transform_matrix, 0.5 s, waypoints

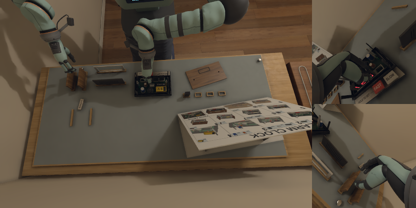R 469 -319 136, 0 0 -100, 100 9 0, 32, tips 13 17 105, 18 61 106, 3 62 105. L 513 -7 62, -6 1 -100, -100 -2 6, 13, tips 13 -25 105, 18 -49 107, 4 -51 106. Base. Camera 813 46 682, -27 -3 -96, 5 100 -5
right matrix: -0.089 0.996 0.000 0.469 0.996 0.089 0.002 -0.319 0.001 0.000 -1.000 0.136; gripper: 0.032; thumb: 0.013 0.017 0.105; index: 0.018 0.061 0.106; middle: 0.003 0.062 0.105
left matrix: 0.015 -0.998 -0.055 0.513 -1.000 -0.015 0.007 -0.007 -0.007 0.055 -0.998 0.062; gripper: 0.013; thumb: 0.013 -0.025 0.105; index: 0.018 -0.049 0.107; middle: 0.004 -0.051 0.106
base: 0.000 0.000 0.000

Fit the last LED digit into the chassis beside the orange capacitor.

right matrix: -0.089 0.996 0.001 0.468 0.996 0.089 0.001 -0.319 0.001 0.001 -1.000 0.136; thumb: 0.013 0.017 0.104; middle: 0.003 0.061 0.105
left matrix: 0.015 -0.998 -0.054 0.513 -1.000 -0.015 0.006 -0.007 -0.007 0.054 -0.999 0.081; gripper: 0.021; thumb: 0.013 -0.023 0.104; index: 0.018 -0.056 0.105; middle: 0.004 -0.056 0.106
